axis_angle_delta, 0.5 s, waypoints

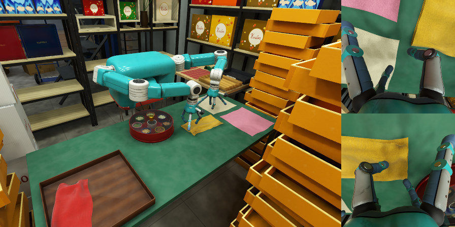R 455 75 50, 2 0 -100, -72 -69 -2, 46, tips 0 -35 122, 95 0 110, 0 25 121, -92 0 113. L 392 320 60, 1 0 -100, 83 -56 1, 46, tips 0 34 122, 95 0 109, 0 -25 122, -96 0 109. Base. Camera 1097 -560 648, -68 52 -52, 59 81 4

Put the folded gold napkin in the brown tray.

right position: 0.6 0.0 0.0; rotation: 0.01 0.05 1.00 14.4; gripper: 5.6; thumb: 0.0 0.0 0.1; index: 0.1 0.0 -0.1; middle: 0.0 1.0 0.2; ring: -0.5 0.0 -0.4
left position: -2.4 1.5 0.0; rotation: 0.01 0.05 -1.00 17.5; gripper: 5.0; thumb: 0.0 -0.2 0.1; index: 0.0 0.0 -0.1; middle: 0.0 -0.6 0.2; ring: 0.1 0.0 0.0
base: 0.0 0.0 0.0
